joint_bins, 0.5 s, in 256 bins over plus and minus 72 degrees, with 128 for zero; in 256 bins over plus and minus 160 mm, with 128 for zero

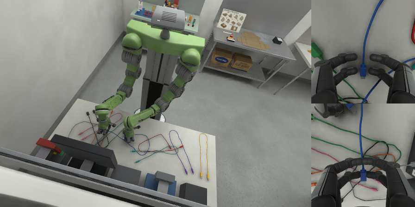R joints 9 -12 56 73 126 142 119, 506 -261 75, 12 0 -99, 99 -6 12, 0, tips 18 -6 129, 18 4 129, -18 13 130, -18 -13 130. L joints -36 13 25 68 135 127 28, 474 -92 -1, 4 -5 -100, 79 61 0, 25, tips 18 21 130, 18 -20 130, -18 -20 130, -18 20 130. Torso joints 743. Base. Camera 891 78 1124, -59 -3 -81, -23 96 14

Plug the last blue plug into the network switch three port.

128 128 128 128 128 128 128 0 128 128 128 128 128 128 128 128 128 128 128 128 128 128 128 128 128 128 128 52 128 128 128 128 128 128 128 128 128 128 128 128 128 128 128 128
